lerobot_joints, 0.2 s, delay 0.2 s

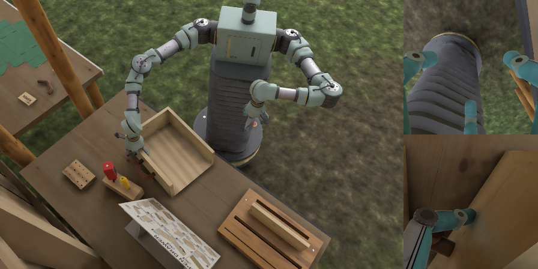R joints 91 45 -118 58 120 -74 -108, 606 -462 832, 9 -8 -99, -77 62 -12, 57, tips 0 0 137, 45 30 146, -46 30 146. L joints 96 30 -92 123 -120 106 36, 398 91 963, 1 -1 -100, 92 -40 1, 90, tips 0 53 147, 46 -27 146, -46 -26 147. Torso joints 356. Base. Camera 1222 -48 2141, -51 -7 -86, -16 99 2
{"right_j1.pos": 90.7, "right_j2.pos": 45.0, "right_j3.pos": -117.6, "right_j4.pos": 57.9, "right_j5.pos": 120.1, "right_j6.pos": -74.0, "right_j7.pos": -108.1, "right_grip.pos": 40, "right_thumb_x.pos": 0.0, "right_thumb_y.pos": -0.3, "right_thumb_z.pos": 137.2, "right_index_x.pos": 45.3, "right_index_y.pos": 29.9, "right_index_z.pos": 146.3, "right_middle_x.pos": -45.5, "right_middle_y.pos": 29.9, "right_middle_z.pos": 146.4, "left_j1.pos": 95.5, "left_j2.pos": 30.0, "left_j3.pos": -92.4, "left_j4.pos": 122.5, "left_j5.pos": -120.3, "left_j6.pos": 105.8, "left_j7.pos": 35.6, "left_grip.pos": 63, "left_thumb_x.pos": 0.0, "left_thumb_y.pos": 52.8, "left_thumb_z.pos": 146.6, "left_index_x.pos": 45.8, "left_index_y.pos": -26.6, "left_index_z.pos": 146.5, "left_middle_x.pos": -45.6, "left_middle_y.pos": -26.4, "left_middle_z.pos": 146.6, "t1.pos": 356.1, "forward.pos": 0.0, "left.pos": 0.0, "turn_left.pos": 0.0}

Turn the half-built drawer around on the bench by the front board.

{"right_j1.pos": 91.1, "right_j2.pos": 45.9, "right_j3.pos": -118.1, "right_j4.pos": 59.4, "right_j5.pos": 120.5, "right_j6.pos": -74.3, "right_j7.pos": -106.2, "right_grip.pos": 43, "right_thumb_x.pos": 0.0, "right_thumb_y.pos": 26.2, "right_thumb_z.pos": 110.0, "right_index_x.pos": 42.3, "right_index_y.pos": 15.4, "right_index_z.pos": 147.0, "right_middle_x.pos": -42.4, "right_middle_y.pos": 14.4, "right_middle_z.pos": 147.0, "left_j1.pos": 95.5, "left_j2.pos": 30.0, "left_j3.pos": -92.4, "left_j4.pos": 122.5, "left_j5.pos": -120.3, "left_j6.pos": 105.8, "left_j7.pos": 35.6, "left_grip.pos": 63, "left_thumb_x.pos": 0.0, "left_thumb_y.pos": 52.8, "left_thumb_z.pos": 146.6, "left_index_x.pos": 45.3, "left_index_y.pos": -26.1, "left_index_z.pos": 147.0, "left_middle_x.pos": -45.4, "left_middle_y.pos": -26.6, "left_middle_z.pos": 146.3, "t1.pos": 356.1, "forward.pos": 0.0, "left.pos": 0.0, "turn_left.pos": 0.0}
